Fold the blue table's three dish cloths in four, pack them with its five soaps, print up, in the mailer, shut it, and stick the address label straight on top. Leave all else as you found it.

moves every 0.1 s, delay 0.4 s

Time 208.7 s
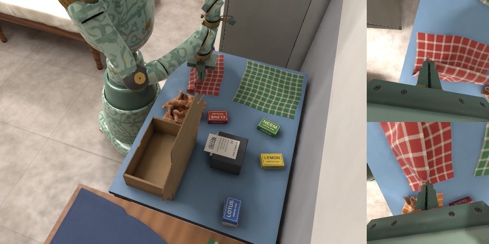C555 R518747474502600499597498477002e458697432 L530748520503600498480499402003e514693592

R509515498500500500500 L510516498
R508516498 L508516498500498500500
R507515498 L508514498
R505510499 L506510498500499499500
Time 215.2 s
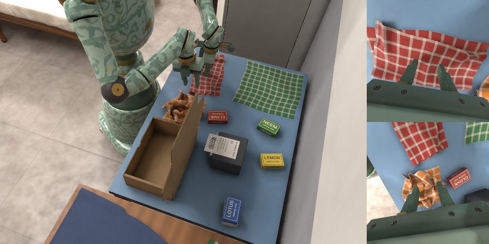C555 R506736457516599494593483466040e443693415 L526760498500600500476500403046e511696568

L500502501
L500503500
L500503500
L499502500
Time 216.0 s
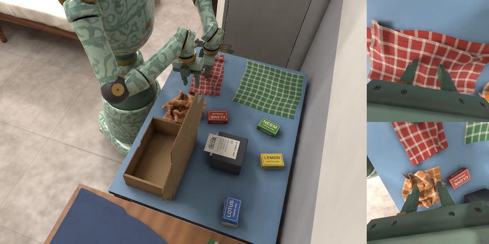C555 R506736457516599494593483466040e443693415 L526763497500600500476500403046e510697567

L499502500
L499502501499500500493
hold
L500502501500500500493
hold
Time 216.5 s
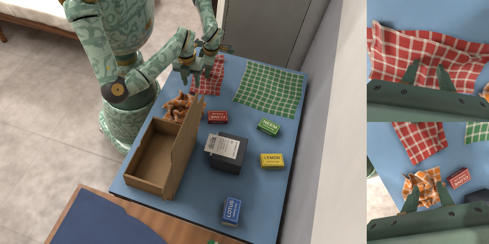C555 R506736458516599494593483466040e443693415 L526763497500600500476500403039e510697567

L499503500500500500493
hold
L499502501500500501493
hold
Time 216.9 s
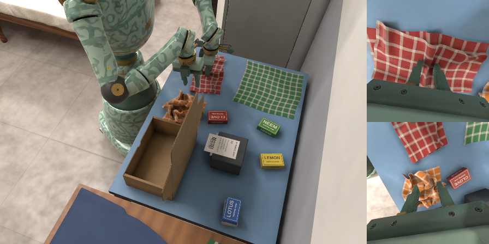C555 R506736458516599494593483466040e443693415 L526763497500600500476500403026e510697567

L500503500500500500495
hold
L499502501500500500497
hold
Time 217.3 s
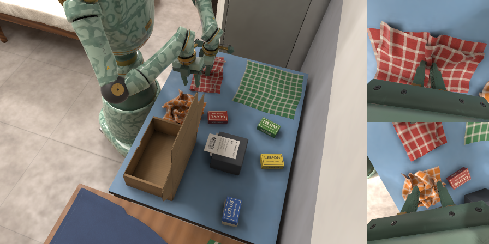C555 R506736458516599494593483466040e443693415 L526763497500600500476500403013e510697567

hold
hold
L500503501500500500497
hold
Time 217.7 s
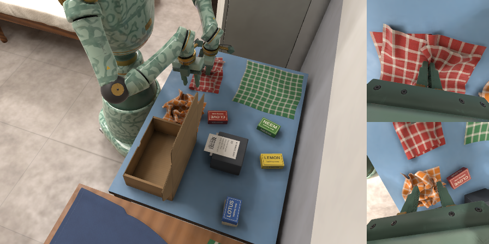C555 R506736457516599494593483466040e443693415 L526763497500600500475500403004e510697567

hold
L499503501500500500504
hold
hold
L500502501
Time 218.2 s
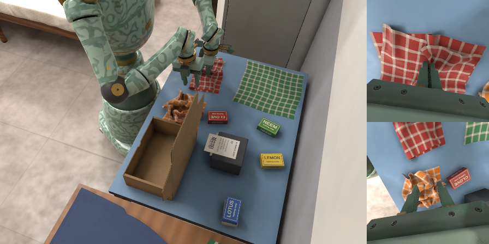C555 R506736457516599494593483466040e443693415 L526763497500600499475499403004e510697567

hold
L499503501
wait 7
L499500501
L499497501
L499491501
L499485500
L499483500501500500500
L499483500
L499483501
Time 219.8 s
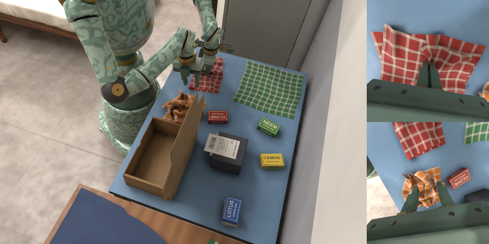C555 R506736457516599494593483466040e443693415 L526762498500600500475500403004e510697568

L499484501
L500488500
L500492500
hold
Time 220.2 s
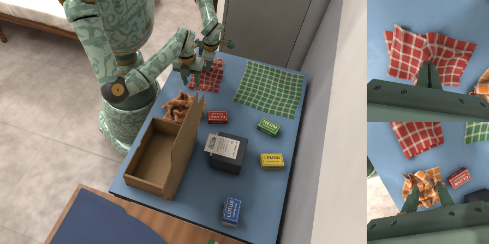C555 R506736457516599494593483466040e443693415 L526756498500600500475500403004e512696568

hold
hold
L500499500
L499496500
